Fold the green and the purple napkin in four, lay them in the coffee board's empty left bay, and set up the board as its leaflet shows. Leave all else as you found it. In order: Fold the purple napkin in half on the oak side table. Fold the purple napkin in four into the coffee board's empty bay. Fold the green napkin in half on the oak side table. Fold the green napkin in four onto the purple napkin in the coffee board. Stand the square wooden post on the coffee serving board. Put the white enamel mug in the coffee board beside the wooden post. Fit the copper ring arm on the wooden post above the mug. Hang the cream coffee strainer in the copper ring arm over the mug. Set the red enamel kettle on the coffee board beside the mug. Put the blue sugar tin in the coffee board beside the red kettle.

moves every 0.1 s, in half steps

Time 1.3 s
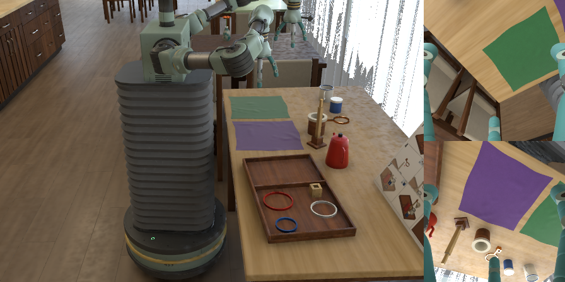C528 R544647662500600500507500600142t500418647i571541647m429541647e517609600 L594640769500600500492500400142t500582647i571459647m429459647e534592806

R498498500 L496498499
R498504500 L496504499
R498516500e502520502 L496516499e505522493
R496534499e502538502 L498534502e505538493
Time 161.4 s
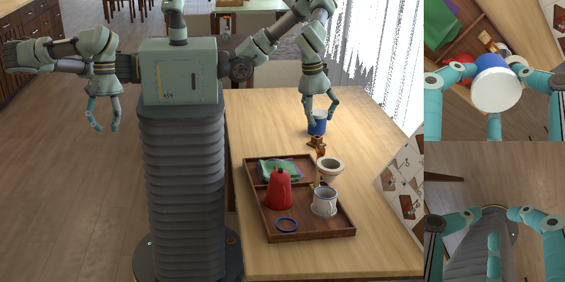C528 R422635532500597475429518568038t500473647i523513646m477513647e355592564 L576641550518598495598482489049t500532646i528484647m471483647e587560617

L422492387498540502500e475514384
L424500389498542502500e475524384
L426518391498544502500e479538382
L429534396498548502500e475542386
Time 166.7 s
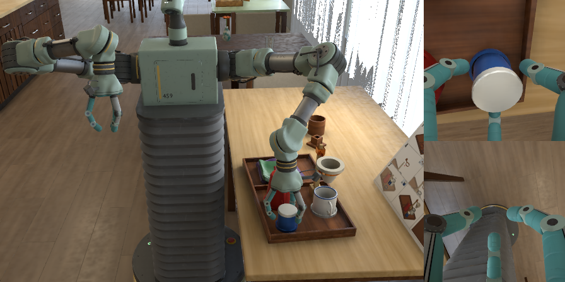C528 R422635532501597475429518568038t500473647i523513646m477513647e355592564 L552704515505599484555484418071t500544646i538478646m462479646e584600566

L498416502
L498390502
L477384503
L445394503
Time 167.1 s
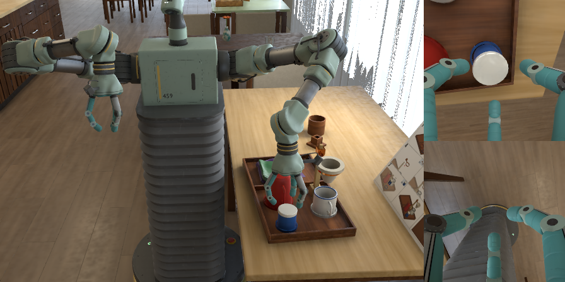C528 R422635532500597475429518568038t500473647i523513646m477513647e355592564 L551688515505599484555484418071t500544646i538478646m462479646e584590571

L411414502
L385438501e430460462
L371454501e422472451
L367464500e431502444
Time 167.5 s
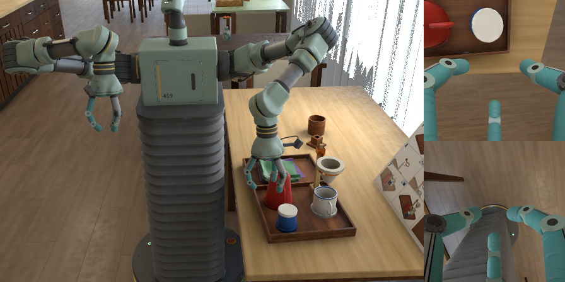C528 R422635532500597475429518568038t500473647i523513646m477513647e355592564 L534675515506599484555483418071t500544646i538478646m462479646e574581567

L391472501e454524451
L435484503e478528469
Le494520485
hold
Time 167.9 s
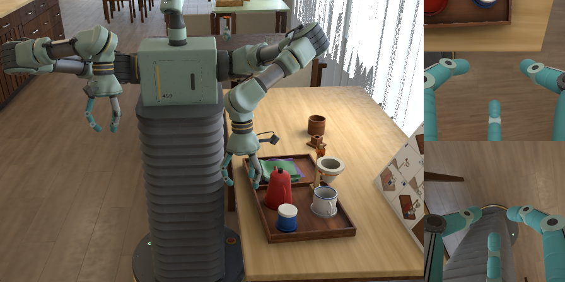C528 R421635532501597475429518568038t500473647i523513646m477513647e355592564 L519672514506599484555484418071t500544646i538478646m462479646e568584561

hold
hold
hold
hold
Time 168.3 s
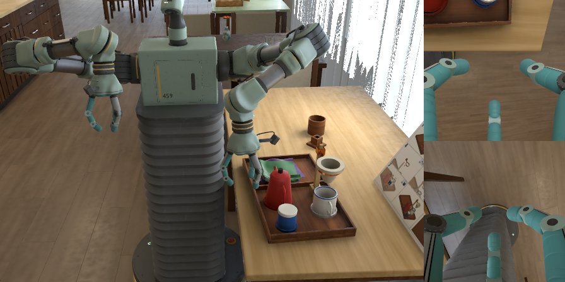C528 R422635532501597475429518568038t500473647i523513646m477513647e355592564 L519672514505599484555484418071t500544646i538478646m462479646e569584561

hold
hold
hold
hold
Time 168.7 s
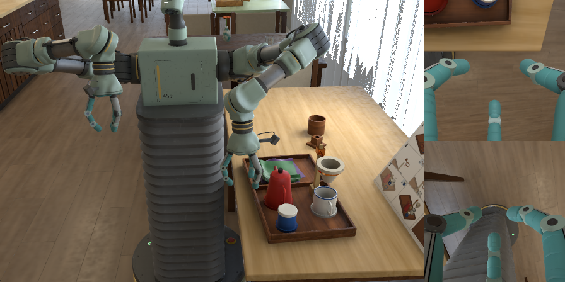C528 R422635532501597475429518568038t500473647i523513646m477513647e355592564 L520672514505599484555484418071t500544646i538478646m462479646e569584561

hold
hold
hold
hold
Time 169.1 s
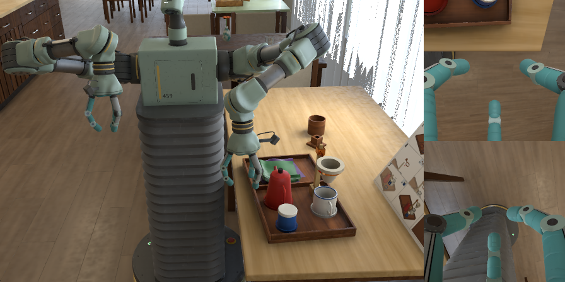C528 R422635532501597475429518568038t500473647i523513646m477513647e355592564 L520672514505599484555484418071t500544646i538478646m462479646e569584561

done
